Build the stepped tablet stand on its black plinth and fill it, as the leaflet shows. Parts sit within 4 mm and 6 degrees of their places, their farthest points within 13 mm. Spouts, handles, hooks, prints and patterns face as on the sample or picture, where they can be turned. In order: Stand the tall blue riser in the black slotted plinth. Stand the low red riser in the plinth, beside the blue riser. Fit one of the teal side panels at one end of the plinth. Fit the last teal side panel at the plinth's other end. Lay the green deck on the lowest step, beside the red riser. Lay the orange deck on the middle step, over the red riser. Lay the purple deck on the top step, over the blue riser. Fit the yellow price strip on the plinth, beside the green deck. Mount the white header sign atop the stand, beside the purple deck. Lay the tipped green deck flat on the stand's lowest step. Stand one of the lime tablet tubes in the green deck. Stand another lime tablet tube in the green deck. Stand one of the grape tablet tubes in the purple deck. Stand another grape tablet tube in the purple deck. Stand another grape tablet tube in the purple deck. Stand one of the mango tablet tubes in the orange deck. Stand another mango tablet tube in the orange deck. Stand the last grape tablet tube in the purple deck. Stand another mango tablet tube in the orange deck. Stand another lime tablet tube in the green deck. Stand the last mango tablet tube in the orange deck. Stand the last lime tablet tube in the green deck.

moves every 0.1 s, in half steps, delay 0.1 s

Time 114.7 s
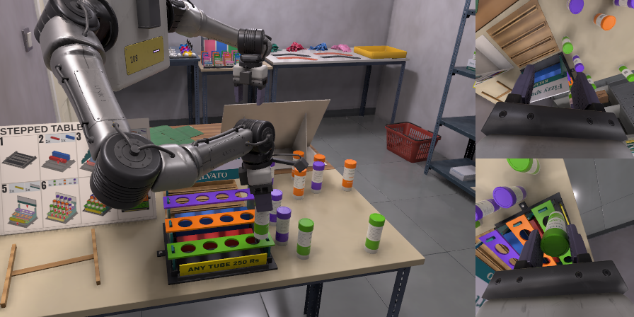C526 R516630454517599499491500400040e453578395 L510593545500600500592500460060e517562625

R438494499500570500500
R438496499501570502500
R440494500501570502500
R440494500500570500500
R440494500500570500500e469522504
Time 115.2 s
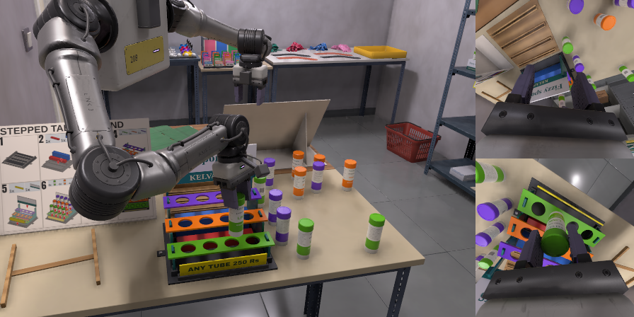C526 R500628454513599489433500426040e443584395 L510593544500600500592500460060e517562625

R441498502500568500500e469522504
R450510501498558501500
R461524500498546501500
R476532500500528500500
R488532501500512500500
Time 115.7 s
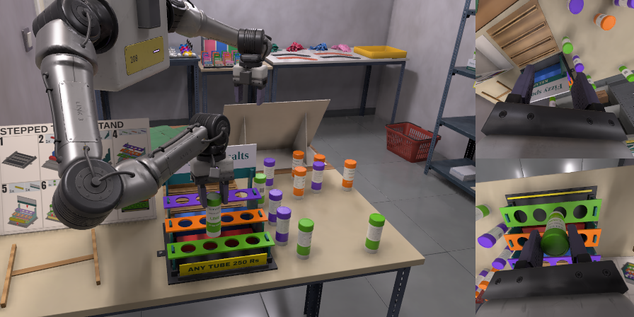C526 R486630454505598483404500473040e435591397 L510593545500600500592500460060e517562625

R497520499
hold
hold
hold
R500510500502500499500
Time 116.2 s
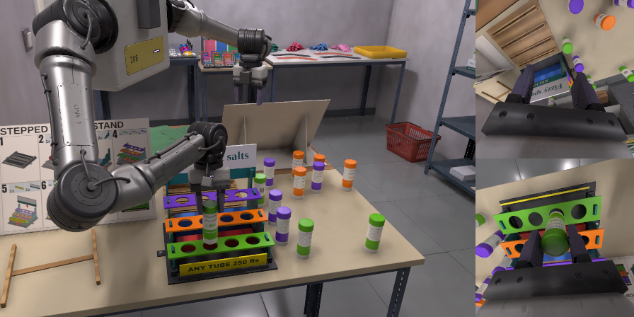C526 R484635454504598483403500478040e432593397 L510593544500600500592500460060e517562624

R502524499
R499538498
R500546500
R500552500
R500554500e497508509
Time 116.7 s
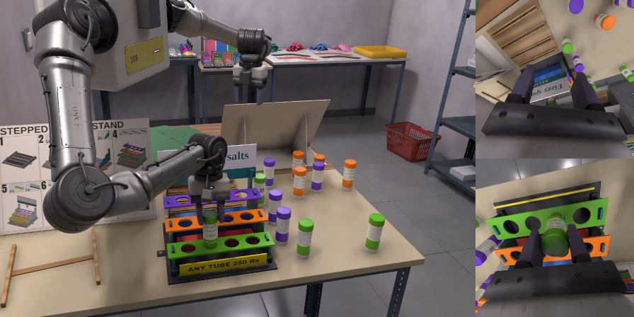C526 R485644454504599484402500478040e430594398 L510593544500600500592500460060e517562625

R498546501
R500532500500500500510
R500518500500500500506
hold
hold
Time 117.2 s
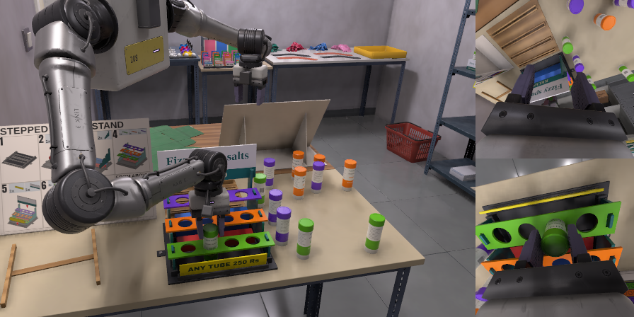C526 R484652454504599483403500478042e429596400 L510593544500600500592500460060e517562625

R500498500
R500486500
R502470499
R505450497
R510436493503502501500
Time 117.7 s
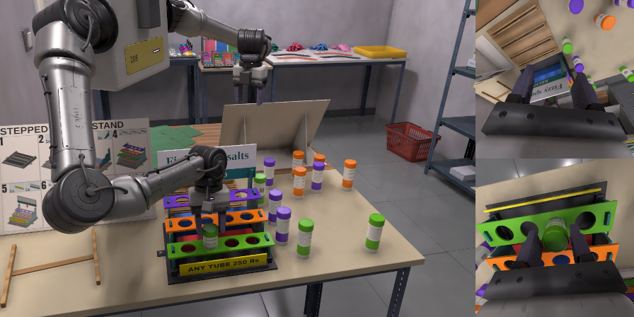C526 R485648454504599484402500478046e429596400 L510593544500600500592500460060e517562625

R525442483506500501500
R541464472508500502500
R556502461512500504500e518480488
R562534460515500504500e517488493
R557556463514500503500e515500504
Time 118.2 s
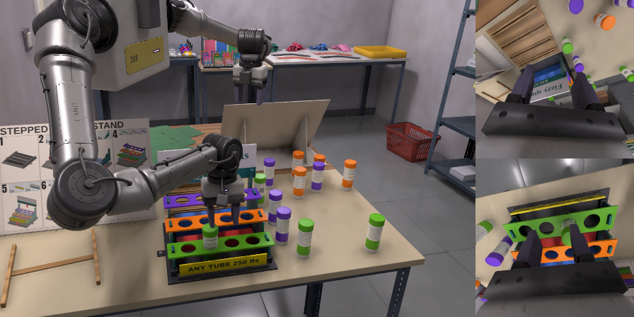C526 R494641447502600491402500478046e433591396 L510593544500600500592500460060e517562625

R547568470511500502500e512510514
R536580475508500502500e511516519
R530582480506500501500e511520524
R520564486504500499500e509516520
R513542494
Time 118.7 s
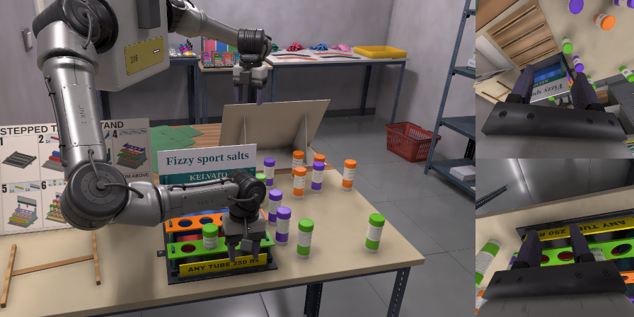C526 R505660440500600499402499478046e437593400 L510593544500600500592500460060e517562624

R505530497
R501524502
R497516509
R496508515
R497502514
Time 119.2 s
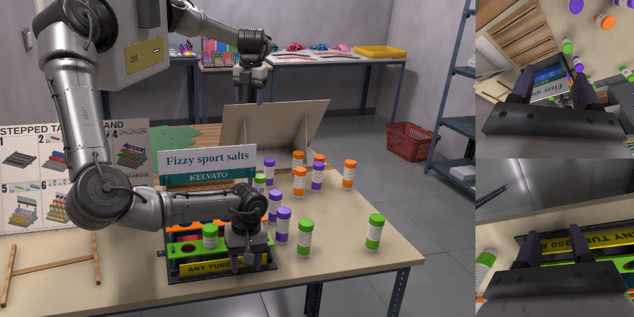C526 R506666440500600500402500478046e437596403 L510593544500600500592500460060e517562625

R498500508
R499500506
R499500506
hold
hold
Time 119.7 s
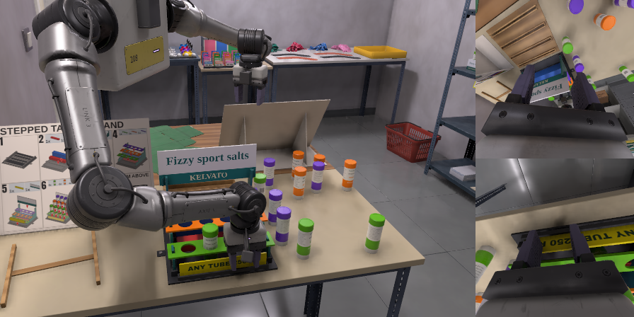C526 R506666442500600500402500478046e437597404 L510593544500600500592500460060e517562625

R501500494
R502500492
R504498488
R504498488
R502500492
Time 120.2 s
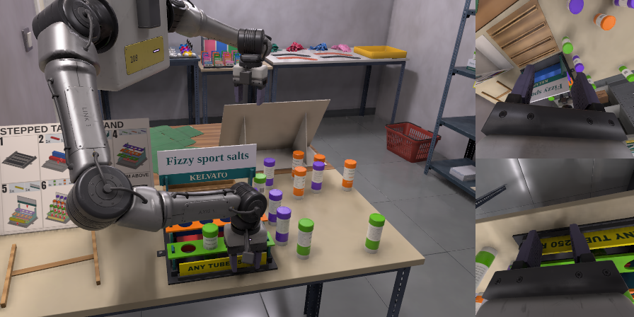C526 R506666441500600500402500478046e437596403 L510593544500600500592500460060e517562625

hold
hold
hold
hold
hold
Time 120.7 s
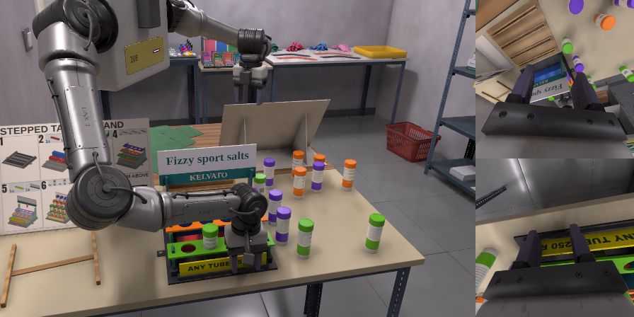C526 R506666440500600500402500478046e437596403 L510593544500600500592500460060e517562625

R500486500
R504470502500496500513
R520454511497484499500
R539446522496470498500
R564442536493452497500
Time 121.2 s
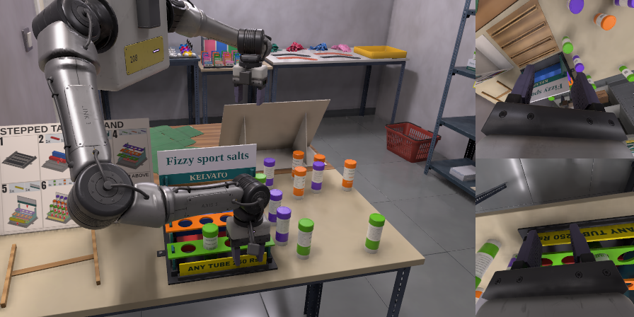C526 R509659441501600499404500471047e439594402 L510593544500600500592500460060e517562625

R578442543492440496500
R584446549492436496500e587470528
R581452547492436496500
R582468545493436493500
R582486548494436492500
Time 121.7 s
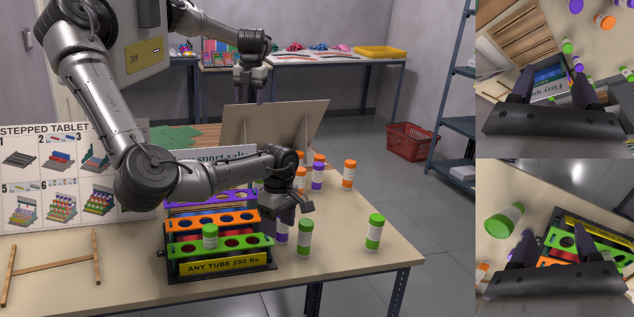C526 R529645453507600494434500425059e458588408 L510593544500600500592500460060e517562625

R579494548496440491500
R573496542497444492500
R552498530498458494500
R532498519499474496500
R515498507499488498500
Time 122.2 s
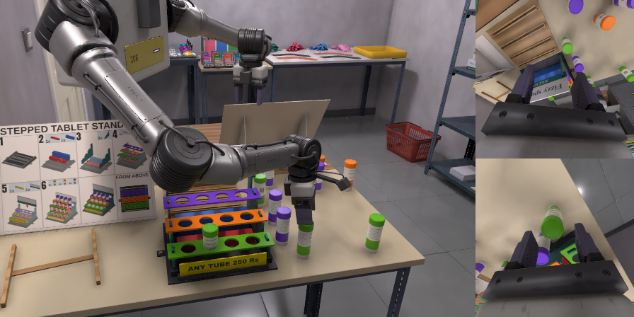C526 R547644463516599496475500403059e473584419 L510593545500600500592500460060e517562625

hold
hold
hold
hold
hold
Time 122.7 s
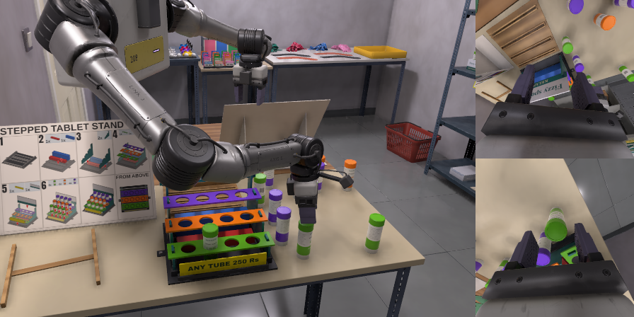C526 R548644464516599497479500402059e474583420 L510593544500600500592500460060e517562625

R498510501499496498493
R497520499499494498500
R497536499
R500544500502498499500
R501538502e501508512
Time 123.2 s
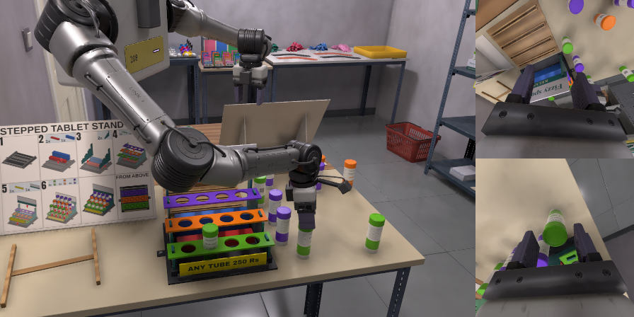C526 R548649464517599497481500402053e474585421 L510593544500600500592500460060e517562625

R498526501500500500482
R500512500
hold
hold
R500500500
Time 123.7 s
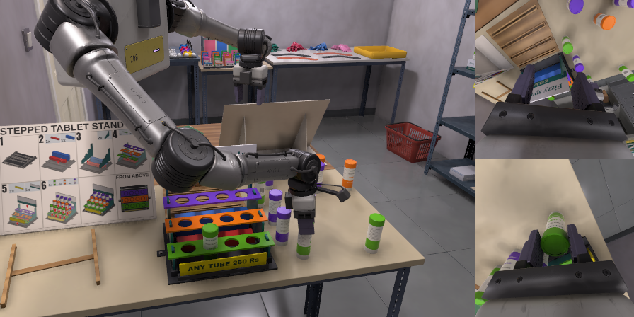C526 R548654464517598497482500402040e473586423 L510593544500600500592500460060e517562625

R500488500500500500494
R497470499
R492444498500506500500
R478426496500516500500
R456418492500532500500
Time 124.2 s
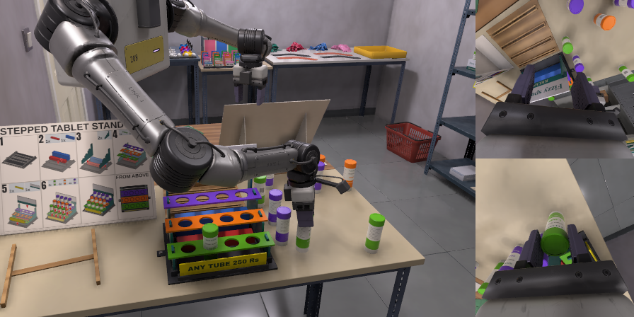C526 R546646464517598496478500402040e473584420 L510593545500600500592500460060e517562625

R432422489500546500500
R419442488500554500500e461500454
R412464488501560502500e457510462
R404480488501566502500e447522469
R396486487501570502500e439528474
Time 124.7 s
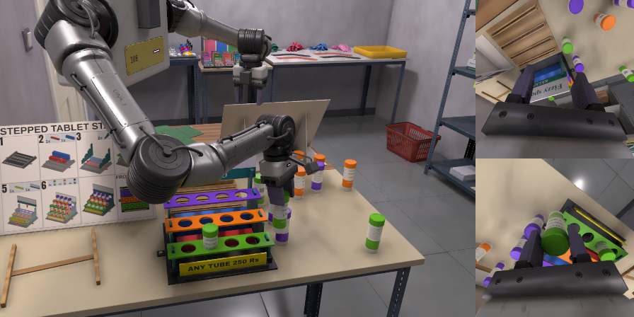C526 R527630461514598490438501422040e464584409 L510593544500600500592500460060e517562625

R395488485500572500500e435528477
R398492485500568500500e434528482
R414506488500558500500e442528489
R433524490499546503500e449524494
R459534494499530503500
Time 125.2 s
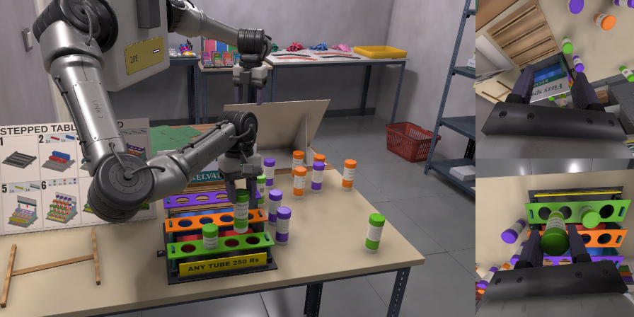C526 R502629458506599484405501469040e448591403 L510593544500600500592500460060e517562625

R482534498500514500500
R496522501
hold
hold
R500498500
R500500500
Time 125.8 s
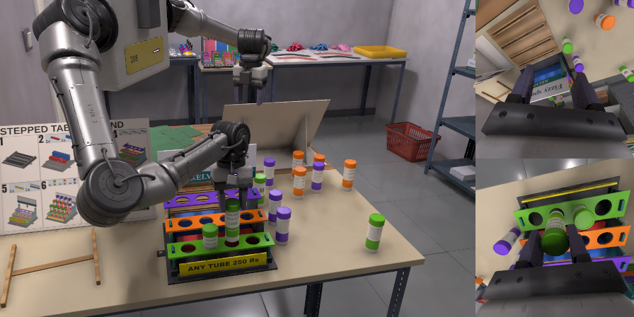C526 R498635457504599483402501478040e442594403 L510593544500600500592500460060e517562625

R500508500
R499520498
R500534500
R500546500498500501500
R500554500
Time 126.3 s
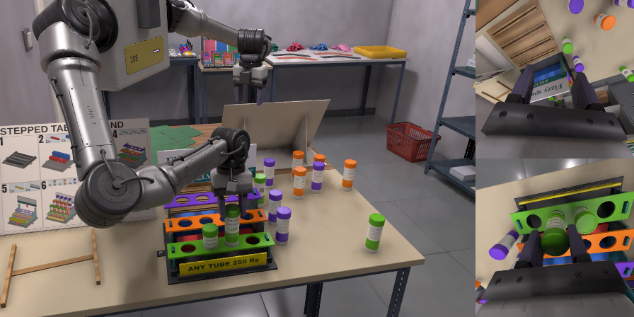C526 R498640457504599483402501478040e441595404 L510593544500600500592500460060e517562625

R500554500
R499546498
R500534500502500499510
R500518500502500499506
R500504500500500500500
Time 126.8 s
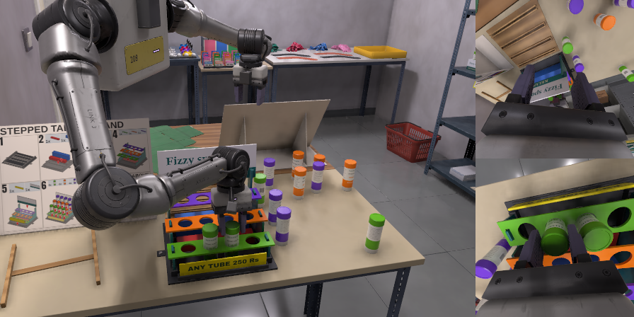C526 R498652457504599483402500478041e439598407 L510593544500600500592500460060e517562624

Re505496497
R500498500 L502502499
R500484500 L505508489498506501500
R500468500 L510518479498514501500
R497444492501498502500 L518534459497528502500
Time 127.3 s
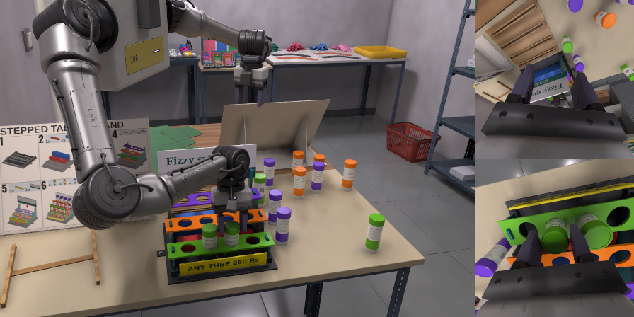C526 R498650457504599483402500478046e440598406 L511594543500600499590500457060e517562624

R492426481501492502514 L526550439495542503500
R479416456504482502500e483450444 L534564423492552506500
R465414434507474503500e464432423 L537570416492556506500
R458412422509468503500 L538572413493556507500
R457410420508466504500 L536572412493558507500
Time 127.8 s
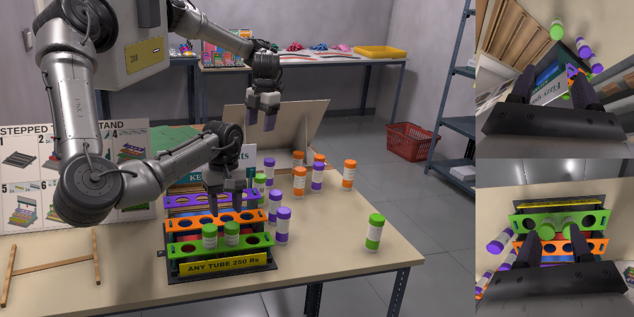C526 R493630447505599488407500464051e436588395 L519609525494600495565501424060e521569611

R458408422508466504500 L539570415493558507500
R458408422508466504500 L538570421496556508500
R457410420506466505500 L531568435497544507500
R457410420506466505500 L520566452498532504500
R459414426507468507500 L513574474498518501500
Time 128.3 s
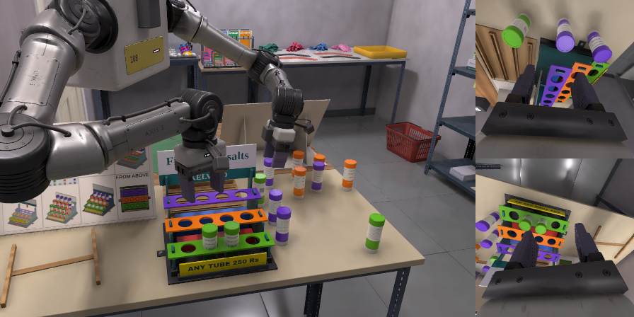C526 R482605425504600495423500436060e419564377 L528628505484599497524501403060e524576589

R462422434506472505500 L506580488498510501500
R474444452503480505500 L502566496
R484466470502486503500 L501542497500502500500
R494486487 L503520501
hold
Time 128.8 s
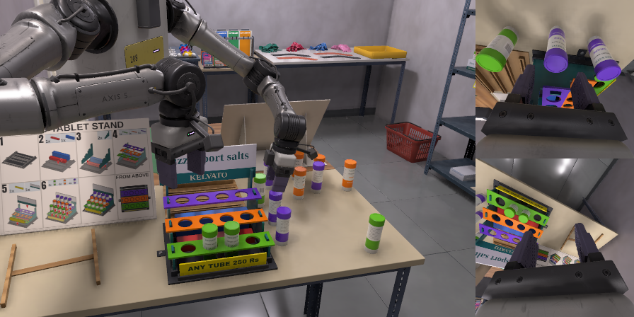C526 R474590412500600500437500422060e404544371 L529644503483599498517500401060e521582583

R500500500
hold
L500500500500500500493
L499508498
L499520498499500498500
L500534500
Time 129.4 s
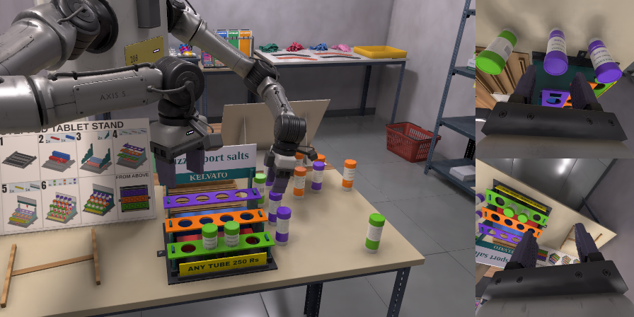C526 R474590412500600500437500422060e404543371 L529645503483599497517500401053e521582582

L500544500
L500540500
L500528500500500500482
hold
L500504500
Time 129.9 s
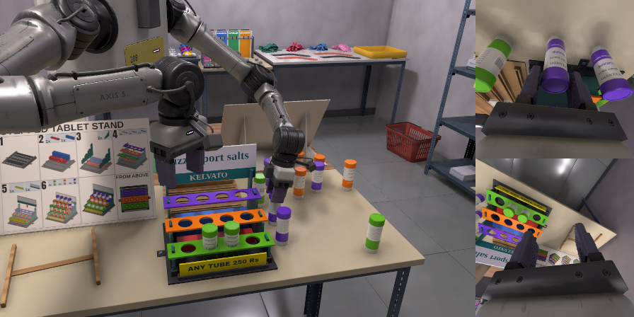C526 R474590412500600500437500422060e404543371 L529654503484599497517500401041e518586581

hold
L500498500
L500486500500500500494
L499468498
L498436497500502500500
L495408493500506500500
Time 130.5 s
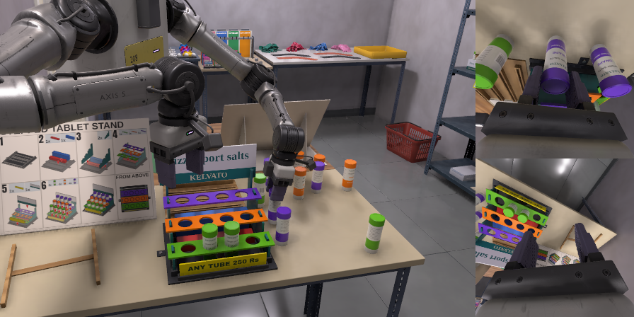C526 R474590412500600500437500422060e404543371 L529651502484599497516500401040e519585581

L490386490500510500500
L487382487500510500500
L483394485500514500500e528454491
L475414481501518502500e524460481
L454442468501534502500
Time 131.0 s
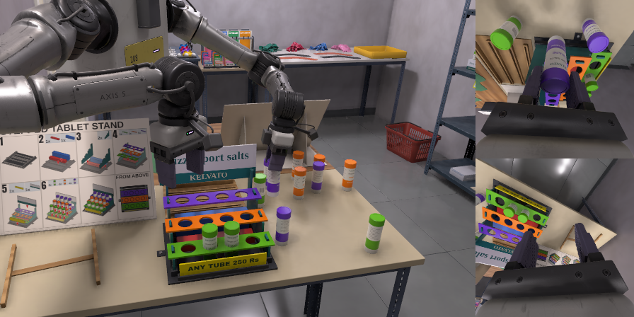C526 R474590412500600500437500422060e404543371 L526624500484599498508500400040e526575582

L432466454500550500500
L414482452500562500500
L404486459500568500500
L399488470500570500500
L396490479500570500500
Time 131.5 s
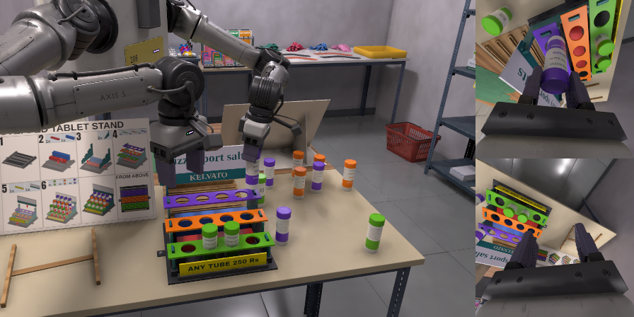C526 R474590412500600500437500422060e404543371 L508614490485599506463500407040e528571568

L395492492501568502500
L397494503501566502500
L414508508500554500500
L435522511500542500500
L460532508501524502500
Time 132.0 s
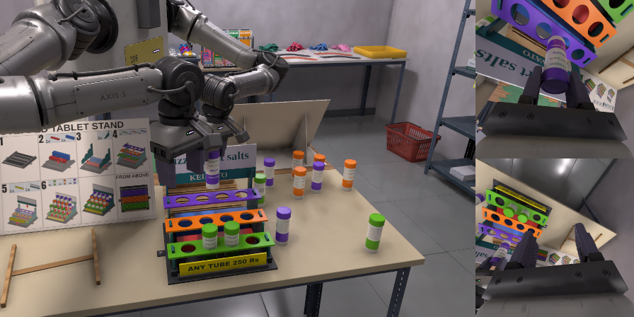C526 R474590412500600500437500422060e404543371 L481614488492599514417501444040e525571553

L482532505501510502500
L496520501500504500500
hold
hold
hold
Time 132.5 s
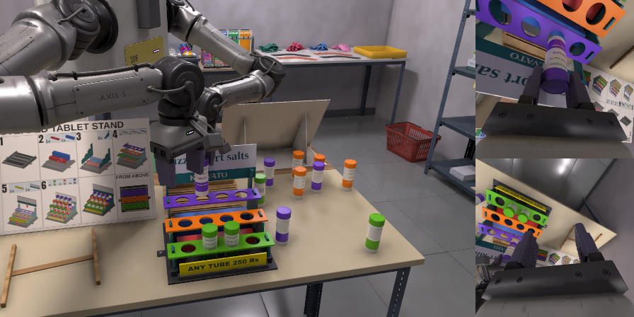C526 R474590412500600500437500422060e404543371 L476620489493599515411501455040e523574551

L501510502498498501500
L501524502
L501538502
L500546500
L499552498
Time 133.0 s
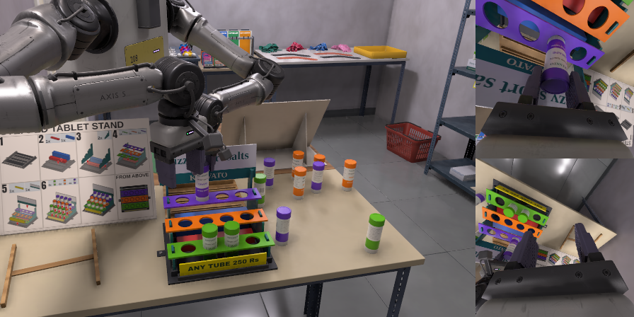C526 R474590412500600500437500422060e404543371 L476626489492599514411500454040e522576553

L500554500
L500546500
L502534499500500500510
L502518499500500500506
hold
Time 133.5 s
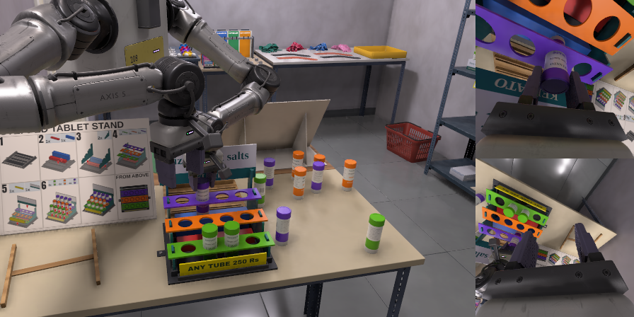C526 R474590412500600500437500422060e404543371 L476637489492599515411500454040e519581553

hold
L500498500
L500486500
L500470500
L503448501500496500500
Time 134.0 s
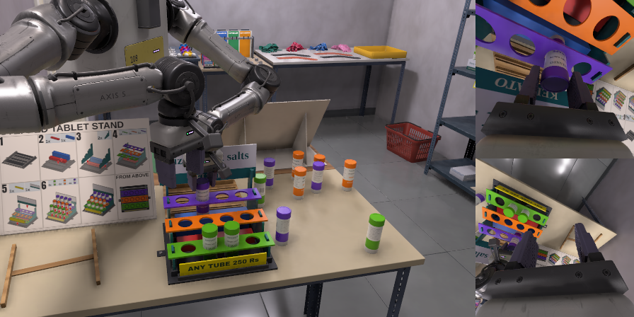C526 R474590412500600500437500422060e404543371 L476636489492599514411500455046e519581553

L509436499500492500514
L524444496500480500500
L540466492500466500500
L556496490500452500500
L569518487500442500500
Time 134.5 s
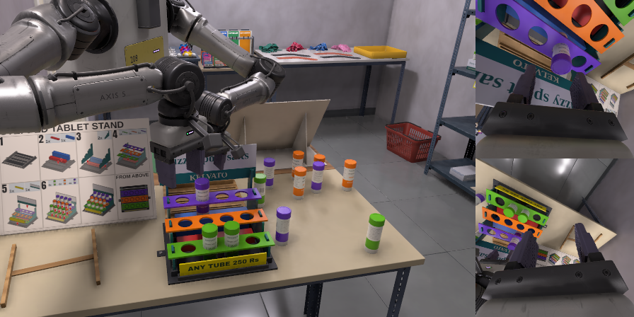C526 R474590412500600500437500422060e404543371 L482623488490599512421500439060e523576555

L575530485501436502500
L578530483500432500500
L579530484500432500500
L579530484500432500500
L579532484500432500500
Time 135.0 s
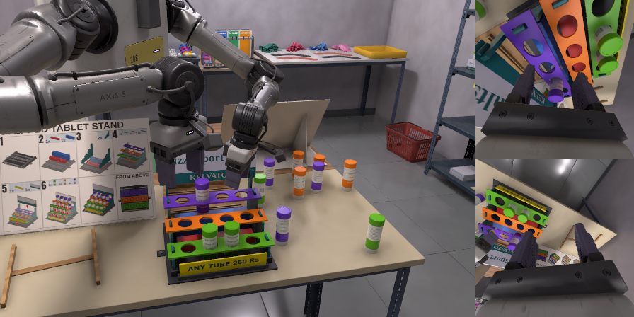C526 R474590412500600500437500422060e404543371 L502631484483598505470500405060e522579562

L581530483499434498500
L581530483499434498500
L579530484500434500500
L572530485500438500500
L565530485499446498500
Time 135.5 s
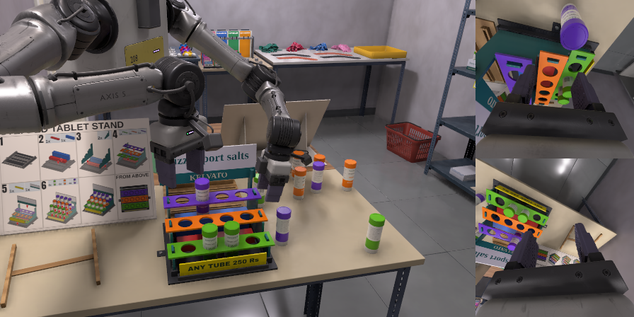C526 R474590412500600500437500422060e404543371 L524639480483598495531500405060e520583563

L546526490499460498500
L530518494499476498500
L512510496500488500500
hold
hold
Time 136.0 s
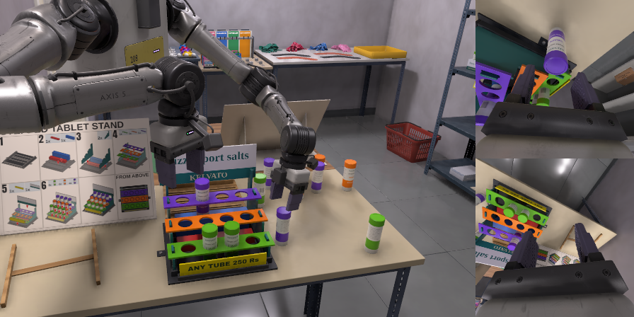C526 R474590412500600500437500422060e404543371 L533644478485598490555500416060e518585560

L500498500
hold
hold
L500520500499502498493
L502540499501502497500
L499550498
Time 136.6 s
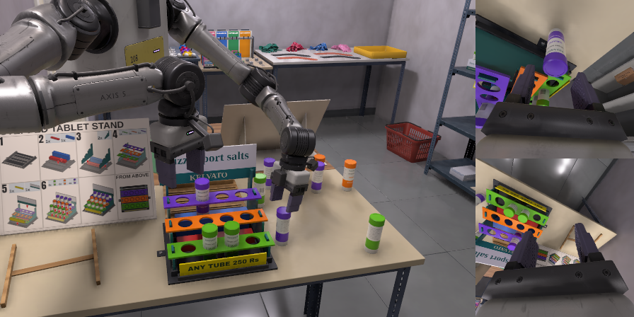C526 R474590412500600500437500422060e404543371 L533647478486599490554499416060e518585560

L499544498
L500526500
L501510502500500500481
hold
hold
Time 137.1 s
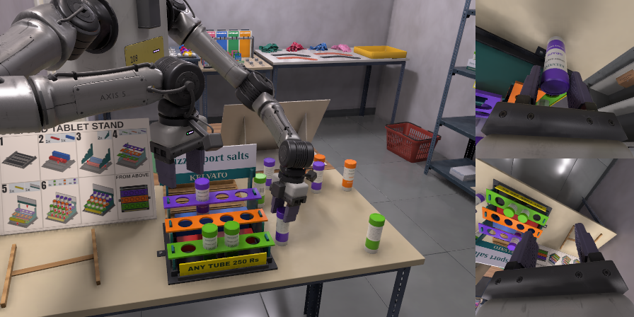C526 R474590412500600500437500422060e404543371 L533654478486599491554500416041e515588557

hold
L499496498
L499482498500500500494
L500462500
L498430501500506500500
L493402505500512500500
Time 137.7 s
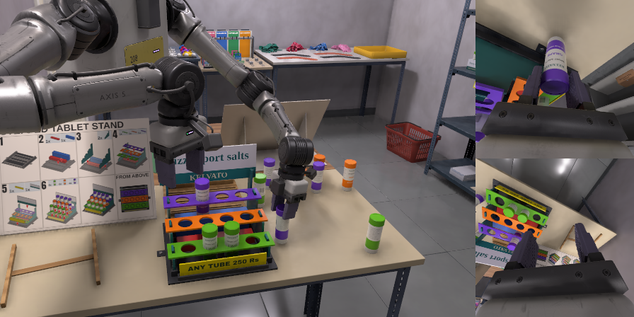C526 R474590412500600500437500422060e404543371 L532651478487599491554500416040e516587558

L488386504500518500500
L483388507500524500500
L471406508501542502500
L460430513501556502500
L454448515501564502500
